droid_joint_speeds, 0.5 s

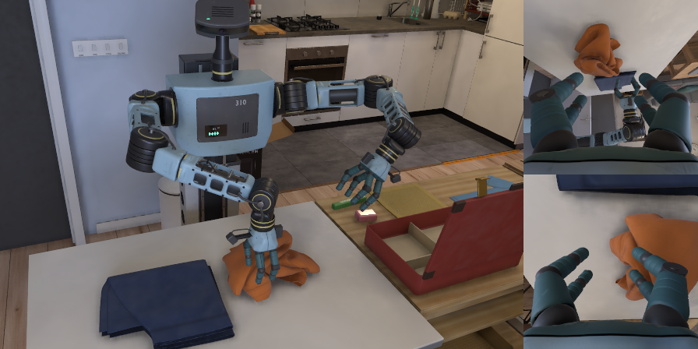R joints 92 14 -105 74 96 -76 -121, 523 -37 895, 0 0 -100, -100 0 0, 56, tips 19 -37 131, 19 36 131, -19 36 131, -19 -36 131. L joints 115 73 -116 100 -47 71 11, 463 252 1028, 2 -63 -78, 99 -9 9, 73, tips 19 45 131, 19 -44 131, -19 -44 131, -19 44 131. Torso joints 696. Base. Camera 1398 -405 1677, -82 34 -47, 36 93 4

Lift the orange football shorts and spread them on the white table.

[-0.11, -0.08, -0.05, -0.11, -0.05, 0.10, -0.01, 0.48, 0.000, 0.000, 0.000, 0.000, 0.000, 0.000, 0.000, 0.000, 0.000, 0.000, 0.000, 0.000, -0.09, 0.12, 0.02, -0.13, 0.28, 0.10, -0.10, 0.17, 0.000, 0.017, 0.000, 0.000, -0.015, 0.000, 0.000, -0.015, 0.000, 0.000, 0.017, 0.000, 0.000, 0.000, 0.000, 0.000]
